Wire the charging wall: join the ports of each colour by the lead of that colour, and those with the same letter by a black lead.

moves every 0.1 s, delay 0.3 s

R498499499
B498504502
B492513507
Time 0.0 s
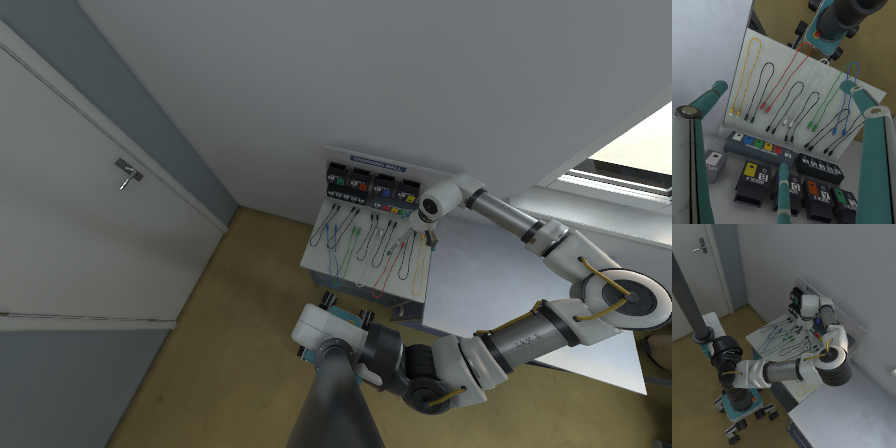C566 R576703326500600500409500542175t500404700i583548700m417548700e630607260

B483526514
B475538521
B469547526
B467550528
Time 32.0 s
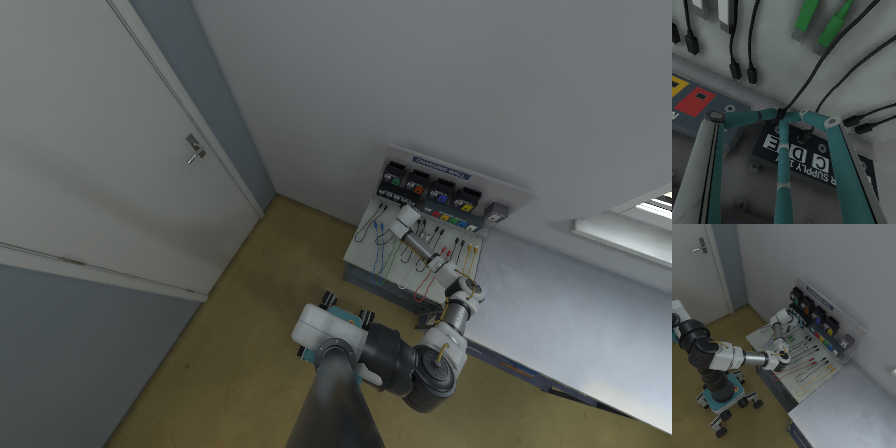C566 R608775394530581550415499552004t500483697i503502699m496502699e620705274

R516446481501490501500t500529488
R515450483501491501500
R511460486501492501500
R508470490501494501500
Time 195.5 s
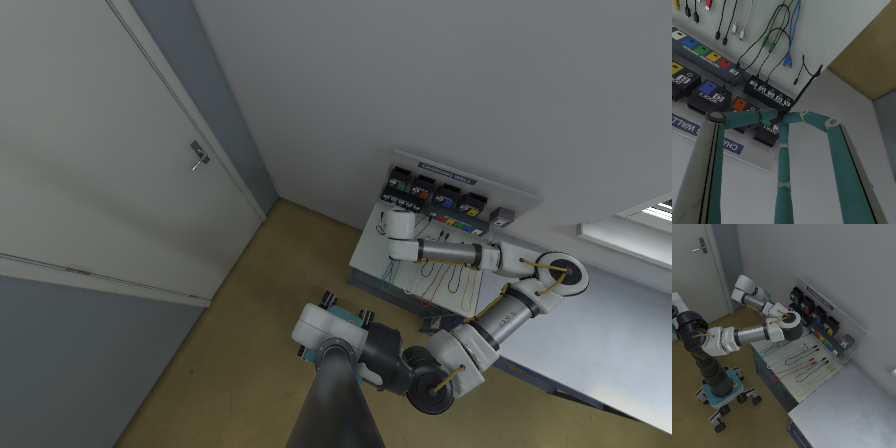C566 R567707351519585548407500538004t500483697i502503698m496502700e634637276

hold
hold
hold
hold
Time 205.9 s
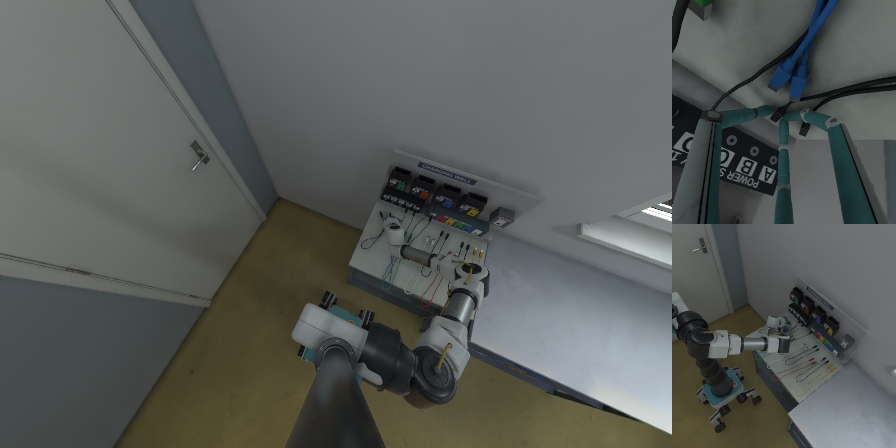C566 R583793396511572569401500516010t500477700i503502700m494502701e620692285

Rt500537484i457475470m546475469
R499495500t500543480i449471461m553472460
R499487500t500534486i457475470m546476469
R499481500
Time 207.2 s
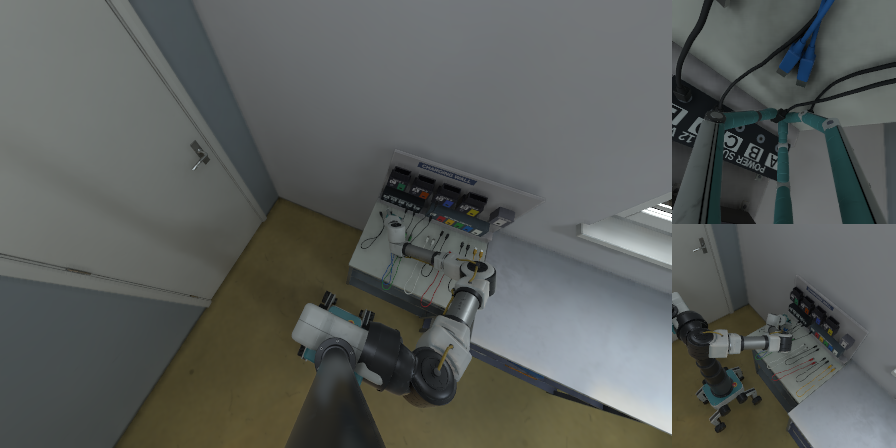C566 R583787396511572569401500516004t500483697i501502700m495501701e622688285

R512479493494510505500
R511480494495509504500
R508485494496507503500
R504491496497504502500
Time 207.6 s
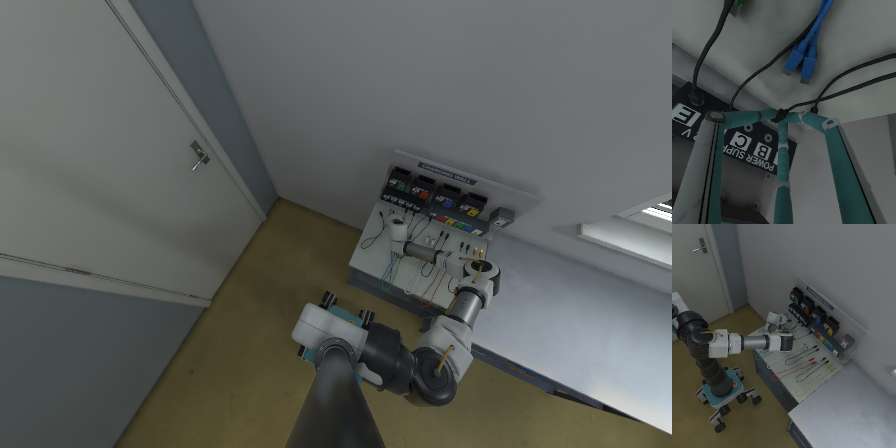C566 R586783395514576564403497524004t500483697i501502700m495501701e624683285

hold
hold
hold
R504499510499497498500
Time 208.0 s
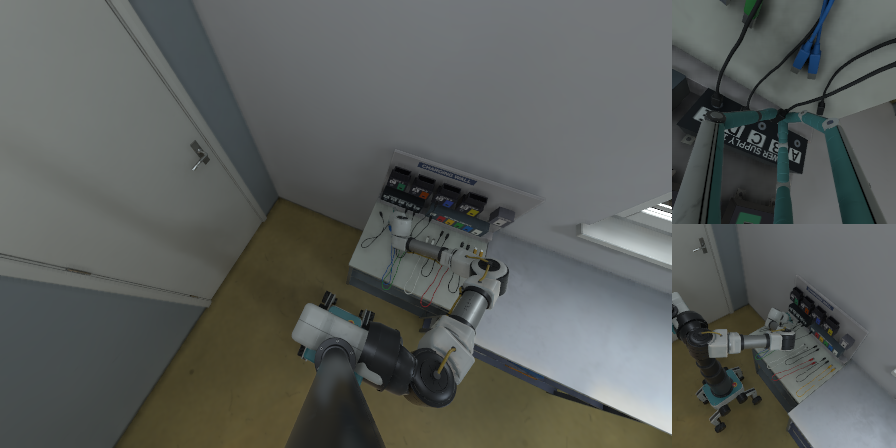C566 R589779393515578560405495530004t500483697i501502700m495501701e625679285

R510499519499495496500
R513499524499495497500e492493511
R511499520500496500500e495495507
R508498516502498503500e499498502
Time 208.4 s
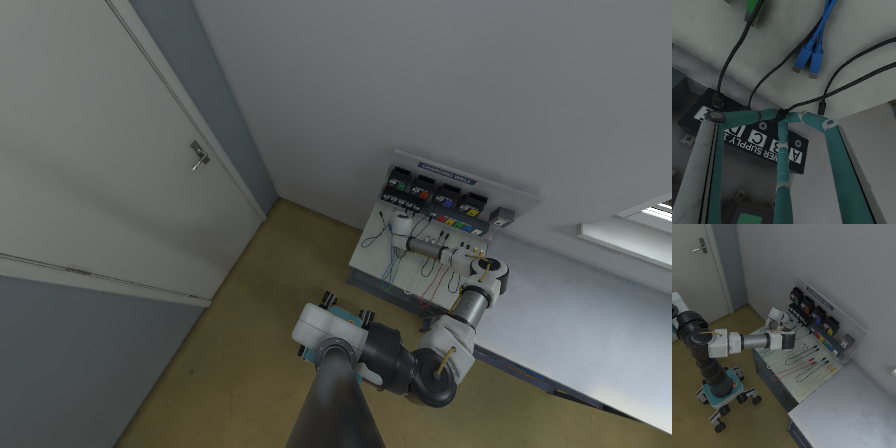C566 R589779395515579560404496529004t500483697i501502700m495501701e625679285

R507497511502499504500e502502497
R504498506502500504500e502503497
R502498503
Rt500534485i455473467m548474466
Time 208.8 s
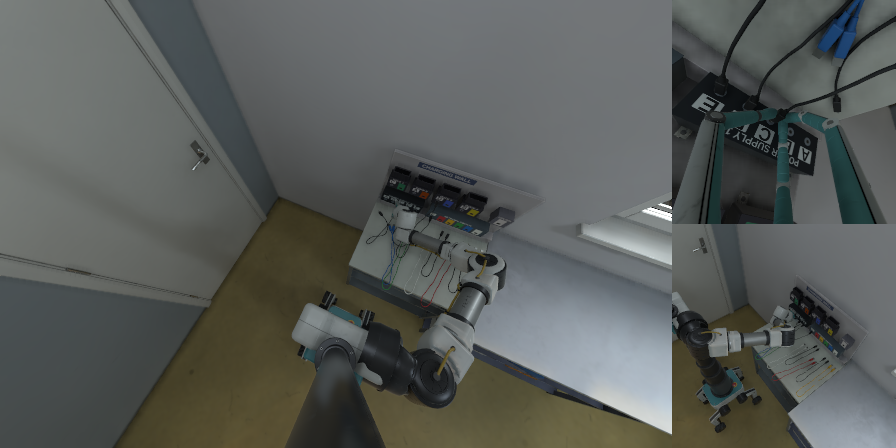C566 R594779402511578561403495525004t500483697i501502700m495501701e623677288

Rt500539483i451470462m552471461
Rt500543480i446467456m557469455
Rt500544478i445466452m559467451
R500498502
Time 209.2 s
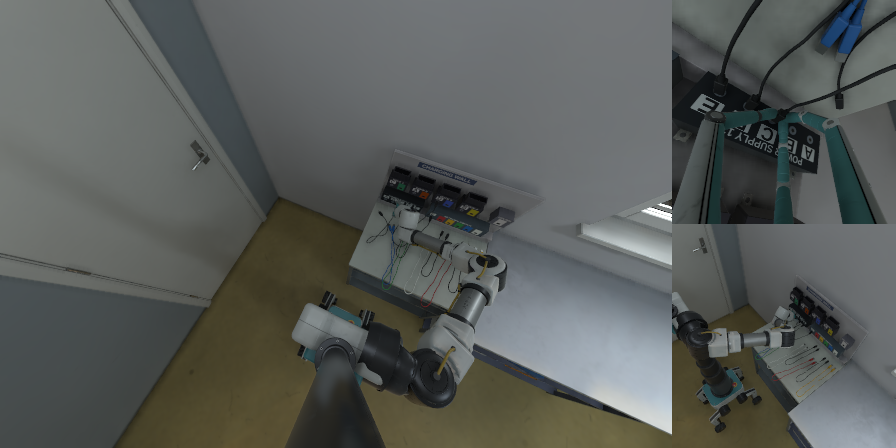C566 R594779403509578562403492525004t500483697i501503700m495502701e624677288

R500498504i445466453
R501497505
R502497507t500542480
R503497507
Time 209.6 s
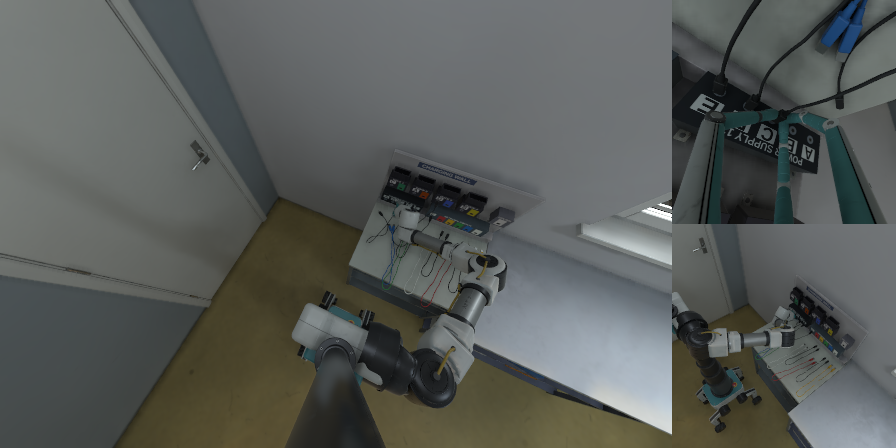C566 R594779403509578562403492525003t500485696i501504700m495502701e624677288

R503497507
hold
hold
hold
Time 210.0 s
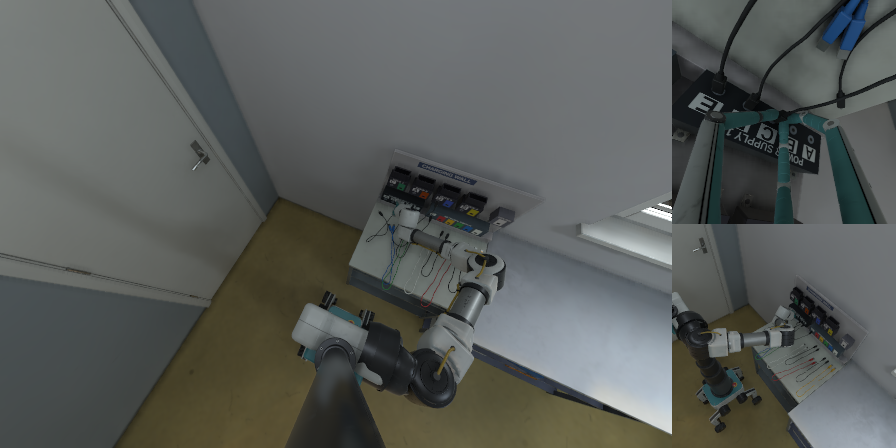C566 R594779404509579561403492525003t500485696i500504700m495503701e623677289

R504496505
R506496506
R507496508
R507497509
R506497509
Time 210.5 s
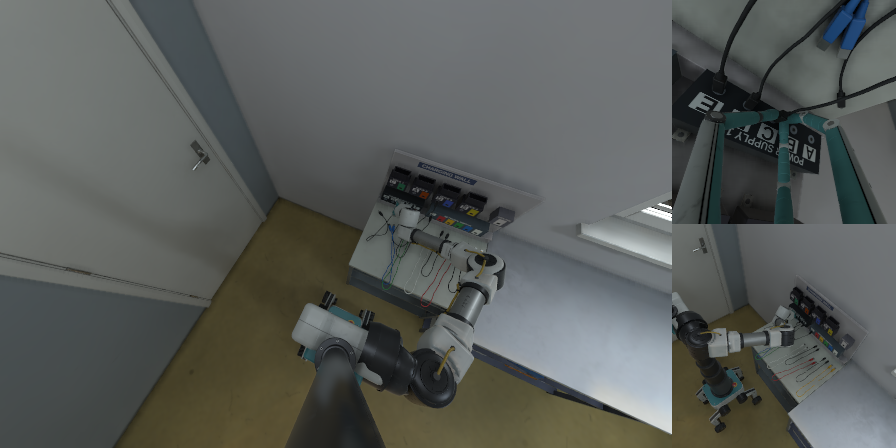C566 R594779404509579561403492525003t500485695i501504700m495503701e623677289

hold
R503497505
R501498501i443463452
R501498500
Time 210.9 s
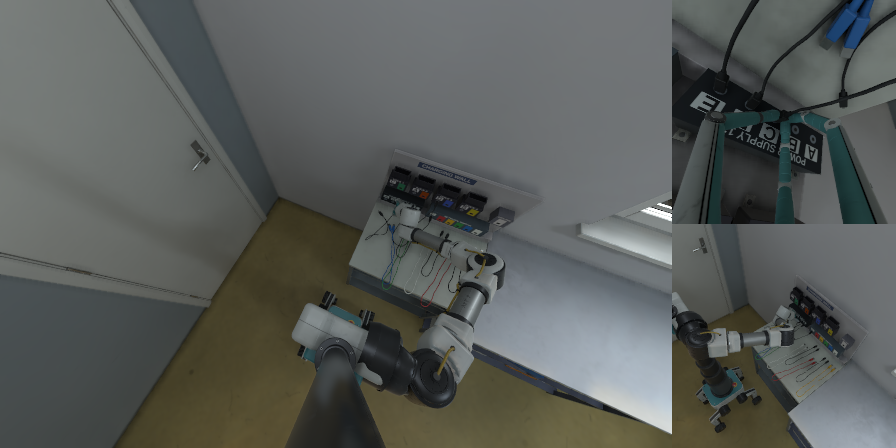C565 R595779405509579561403492525003t500487695i502505700m497505701e623677290

R501499500
R501498500
hold
hold
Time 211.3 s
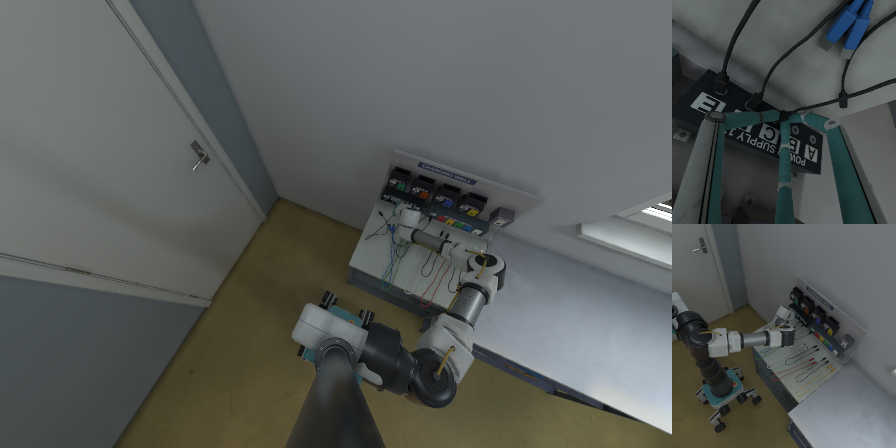C566 R595779404509578561403492525003t500487695i502505700m497505701e623677288

R502495502
R502493503
R501494504
R499496505
R498500505
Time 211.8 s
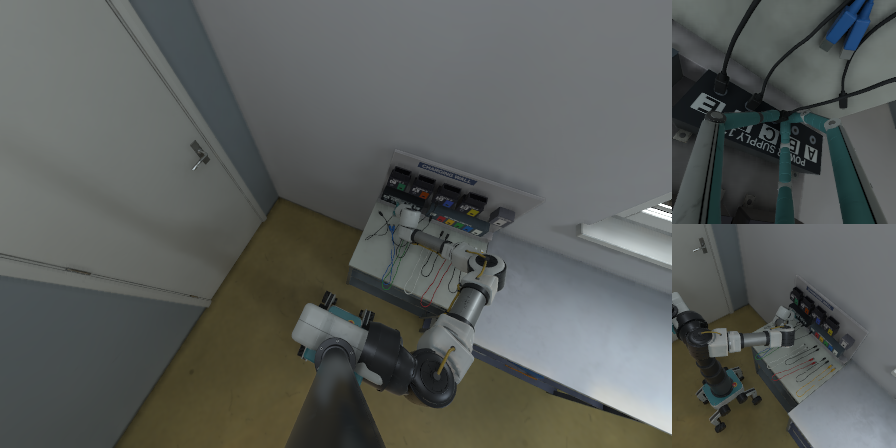C566 R595779404509578561403492525003t500487695i502505700m497505701e624677288

R499502504
R502504503
R504503502
R506501502
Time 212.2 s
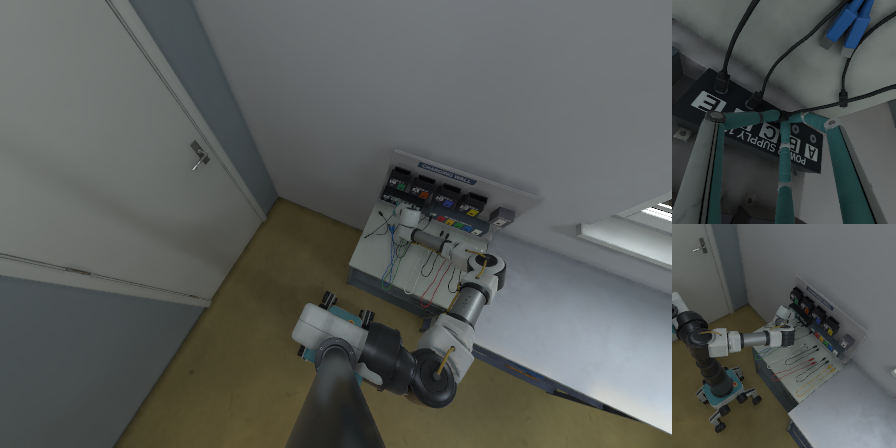C566 R595779405509578561403492525003t500487695i502505700m497504701e623677289

R507499501
R507496501
R506493502
R503492503
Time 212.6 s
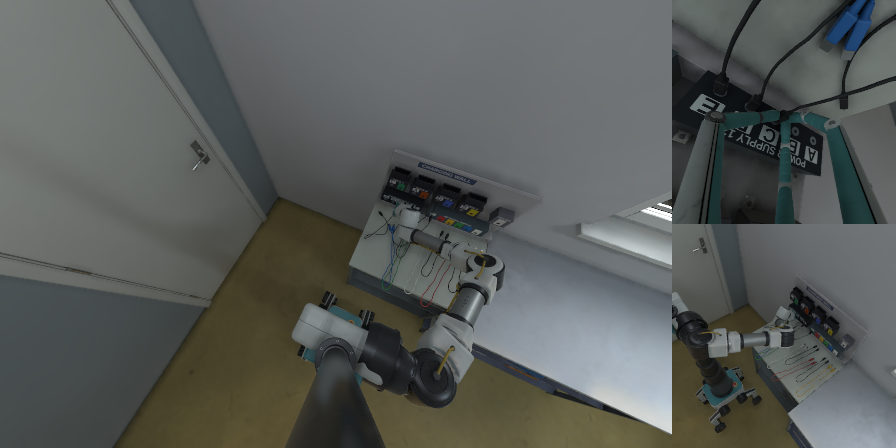C566 R595780405509578562403492525003t500487694i503505700m497505701e623678289

R500493504m556463452
R500496504
R500499504
R501500503
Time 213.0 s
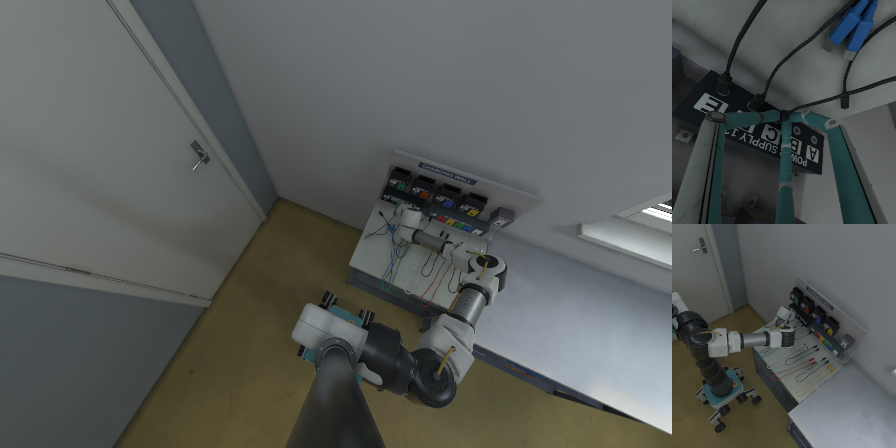C566 R596779404509578561403492524004t500488694i504505701m498506701e624677288

hold
hold
hold
R502498504
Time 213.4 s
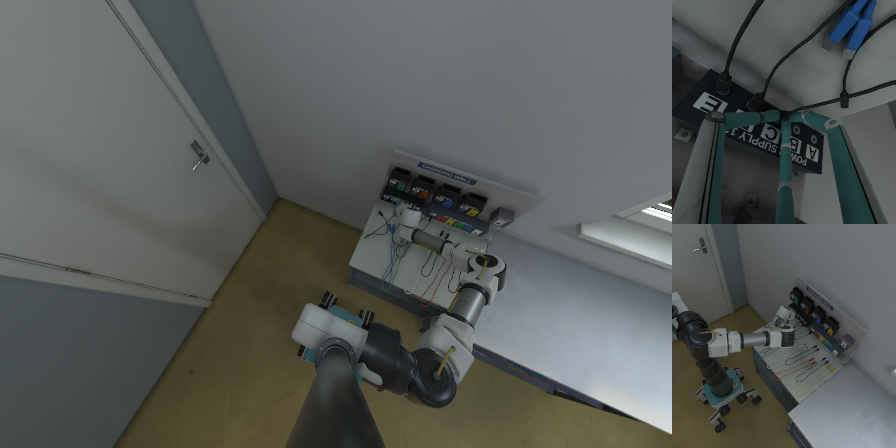C566 R596779404509578561403492524003t500488694i504505700m498505701e624677288

R502498505
R503498507
R503498508
hold
hold
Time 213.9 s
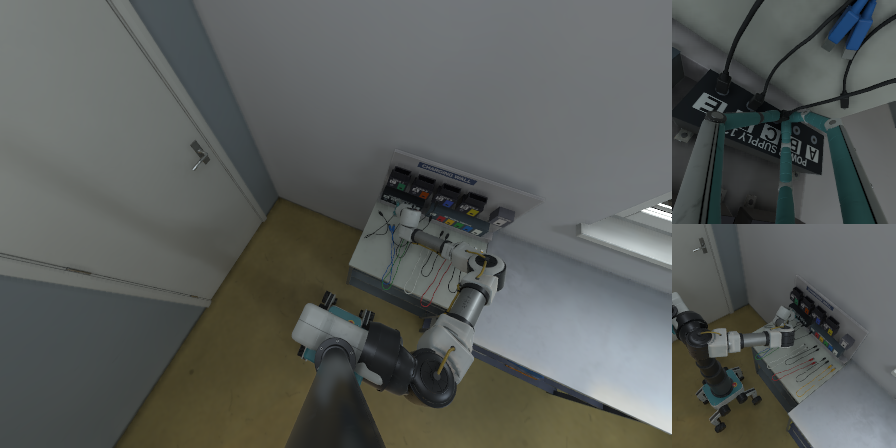C566 R596779405509578561403492525003t500488694i504505700m498505700e624678289

hold
R504497508
R504497507
R504496508
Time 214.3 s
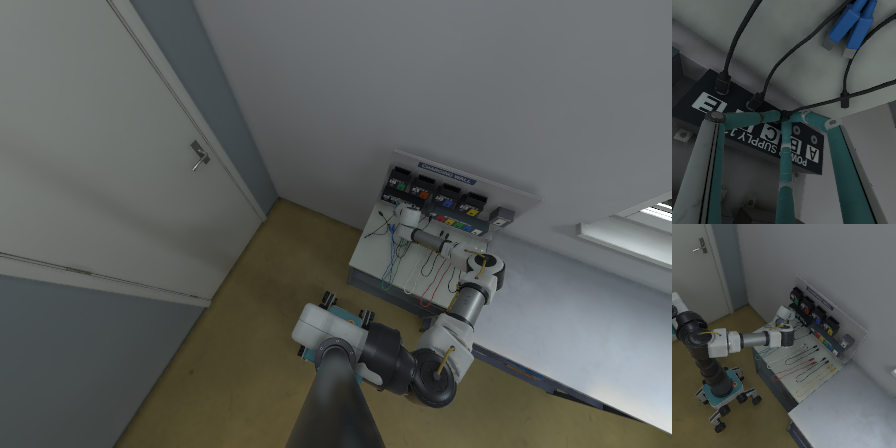C565 R596779405509579561403492525003t500488694i504505701m498506701e623678289

R505496510
hold
hold
R502497503t500538482i441463451
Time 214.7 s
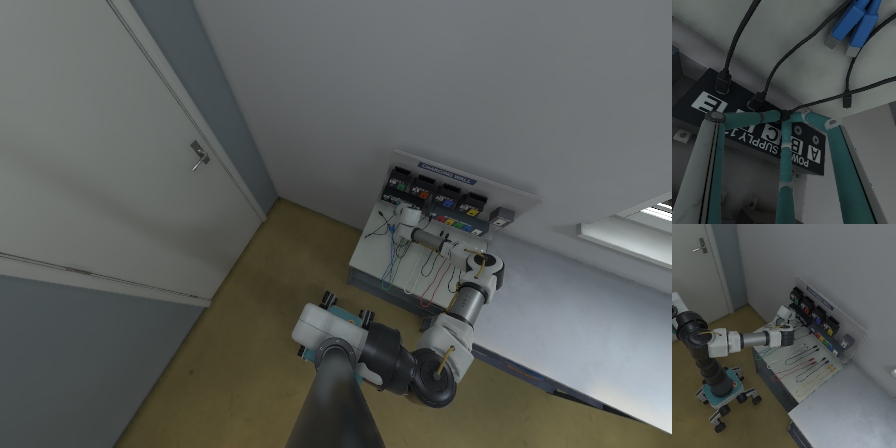C565 R596780406509579561403492525004t500488694i504505701m498506700e623678290

R499498497
R498499496e504499496
R498499495
hold
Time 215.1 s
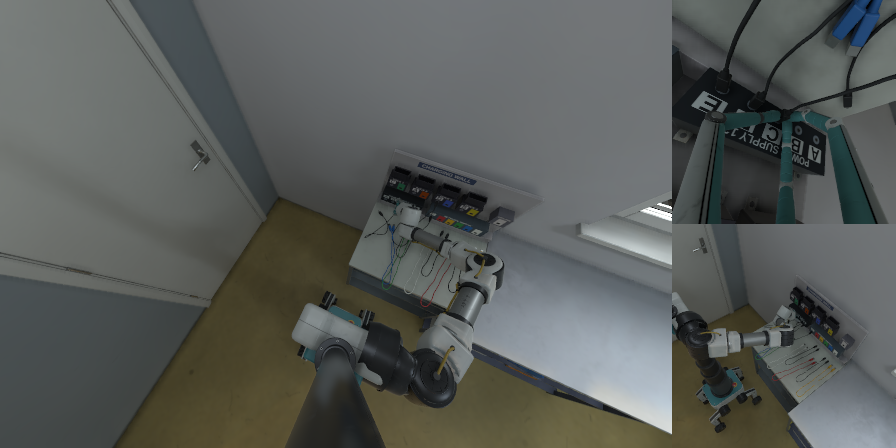C566 R596780406509579561403492525004t500488694i505505701m499506700e623678290

Rt500535485i445465457m551466458
Rt500539482i441463451m556463452
hold
hold
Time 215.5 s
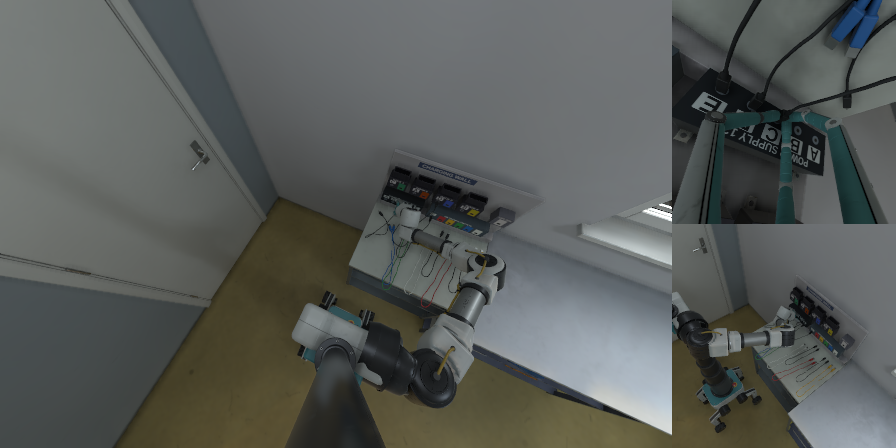C566 R596779404510578562403492525004t500488694i504505701m498506700e623677288

Rt500492501i498496498m498497499
Rt500488501i502498499m496498499
Rt500486500m497498499
Rt500492500
Rt500503501i500496499m501496499
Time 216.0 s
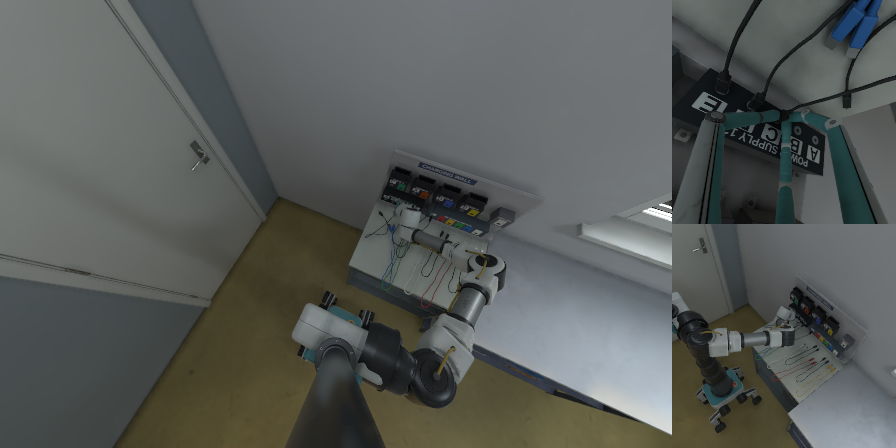C566 R595779404509578562403492524007t500484695i504505701m496505701e624677287

Rt500508500i500494498m501493498
Rt500507500i499492498m501491497
Ri499491498m502489497
Ri499491498m502489496
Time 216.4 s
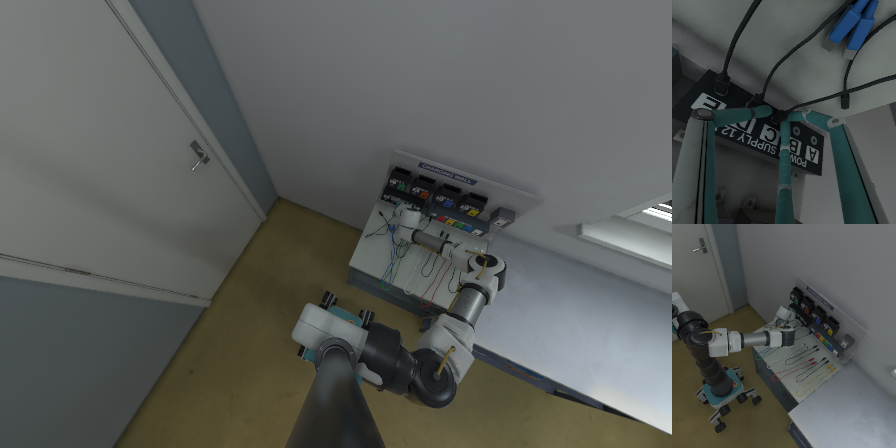C566 R595779404509578562403492524015t500475695i506505700m494506700e624677287

Rt500503500i498492498
hold
hold
R499488493t500502499i500502500m501501501
